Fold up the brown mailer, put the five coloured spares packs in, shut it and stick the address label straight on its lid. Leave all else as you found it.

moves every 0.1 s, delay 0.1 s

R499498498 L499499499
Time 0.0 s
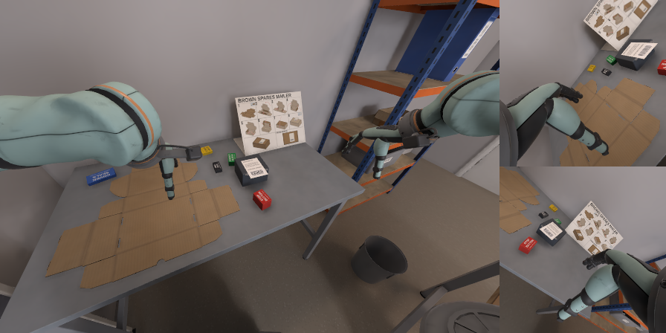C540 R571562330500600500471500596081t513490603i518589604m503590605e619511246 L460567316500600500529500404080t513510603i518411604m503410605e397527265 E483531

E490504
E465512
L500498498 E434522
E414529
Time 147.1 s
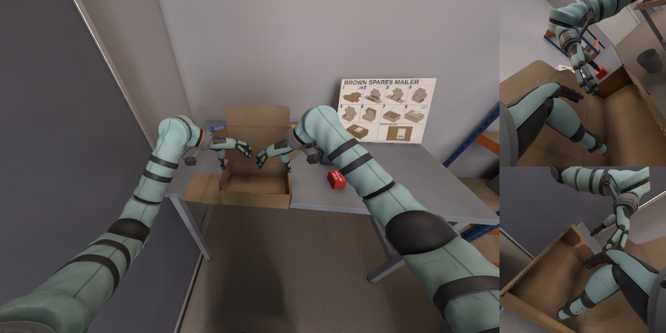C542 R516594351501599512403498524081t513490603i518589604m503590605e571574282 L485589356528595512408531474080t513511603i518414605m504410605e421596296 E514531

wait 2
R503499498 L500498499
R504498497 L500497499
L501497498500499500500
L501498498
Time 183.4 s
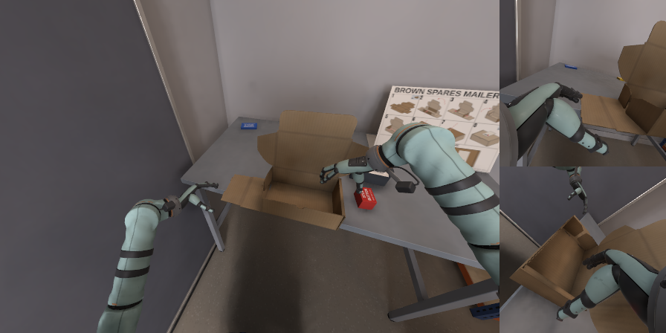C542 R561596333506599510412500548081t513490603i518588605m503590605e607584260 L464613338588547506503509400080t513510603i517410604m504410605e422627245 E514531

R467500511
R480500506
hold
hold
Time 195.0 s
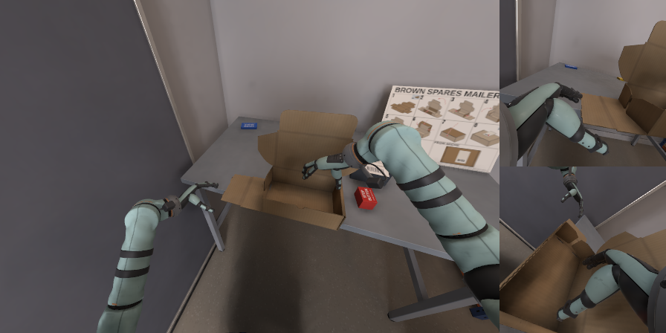C542 R550597337505599511412499548081t513490603i518588605m503590605e600585265 L464614338588547507503509400080t513510603i517410604m504410605e422627245 E514531

R501547498501497501500 L505536495e494500481
R501544498501497500500 L511529494e496499488
R502533498500498500500 L517516493500499500500e501501492
R504521497500499500500 L521504492e501501495
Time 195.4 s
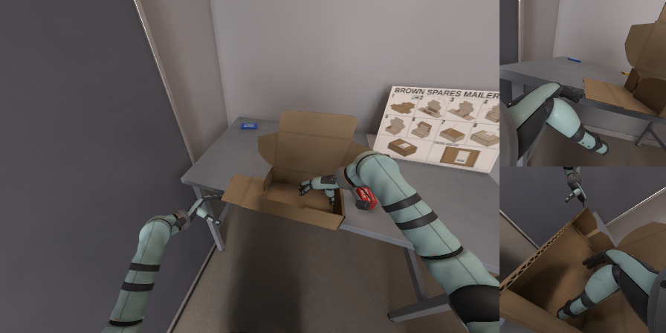C542 R551617336504599512410498544081t513490603i518588605m503590605e596596260 L468629336588546510507509401080t513511603i517410604m504410605e422628237 E514531

R504513497 L520493493e503501499
R504508497 L516485495e506501503
L510479498i501501500e504500507
R503505499t500499500m500499501 L505476501501501500500e499499512
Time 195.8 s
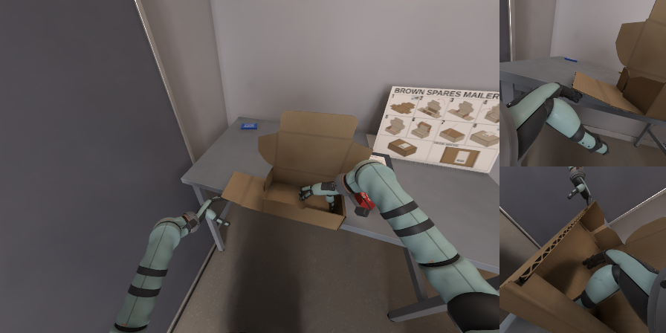C542 R552622336504599512410498543081t512490603i518588604m503591605e596599258 L476626334588546511508509401080t513511603i517410604m504410605e424629236 E514531

L502476502502507501500e487496518
Rt501499500 L501479503503513501500
Rt501498499m501498501 L500484503505516501500
L499488503505517500500
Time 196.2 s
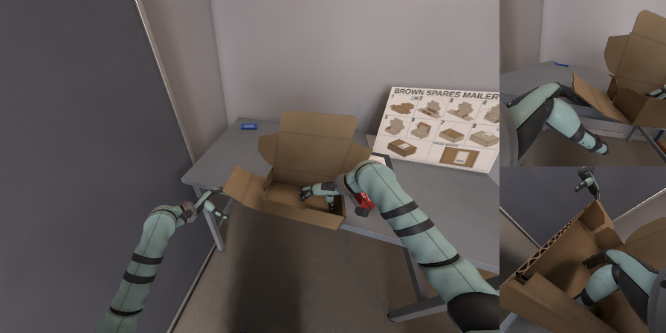C542 R552622336504599512410498543081t512491604i518589604m503591605e596599258 L476617335588547501495512401080t513510603i518412604m504410605e419627244 E514531

Rt501498499i500501499 L498489503505517500500
Rm501497501 L498490503506517501500
Rt502498499 L500490502506518501500i501499499
Ri500502499m500497501 L502490502507518500500e497491525
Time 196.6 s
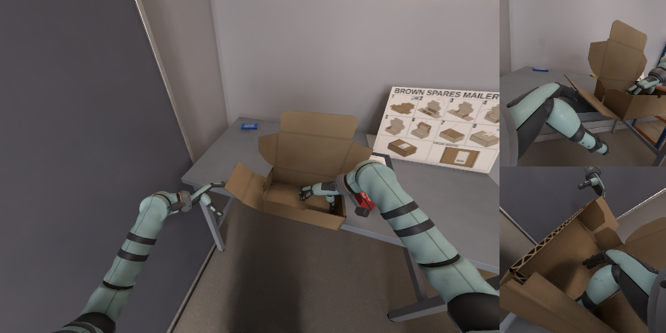C542 R552622336504599512410498543081t512490603i518588605m504591605e596599258 L475613335585549482469520407080t513510603i517412604m504410605e410621254 E514531

Rt503499499i500503499 L505489502510516500500i501501500e504494523
L510487501513513501500i501504502e508496518
Rt502500500i500503499 L519486499517505500500i501506502e515504507
Rt503501500 L526486497520497499500i501507502e523512495
